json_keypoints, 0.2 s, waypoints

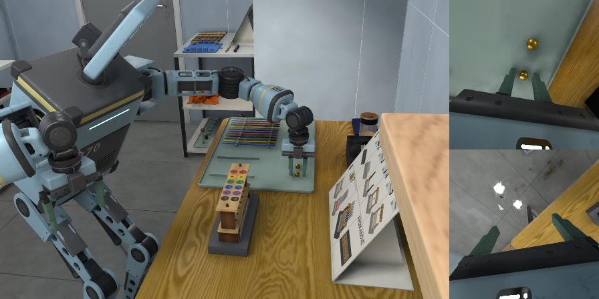R 379 -329 233, 0 0 -100, 25 97 0, 110. L 623 415 19, 0 -1 -100, 94 35 -1, 34. Base. Camera 1135 -871 804, -48 76 -45, 86 51 -5
{"right": {"points": [378.4, -329.6, 353.0, 362.5, -392.3, 232.9, 395.2, -266.5, 233.2]}, "left": {"points": [623.0, 416.0, 139.1, 648.0, 424.6, 18.9, 597.0, 405.7, 19.2]}, "base": [0.0, 0.0, 0.000]}

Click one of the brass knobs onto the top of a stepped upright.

{"left": {"points": [622.9, 416.0, 138.9, 633.3, 419.2, 18.9, 611.7, 411.2, 19.0]}, "base": [-0.3, 0.1, 0.000]}
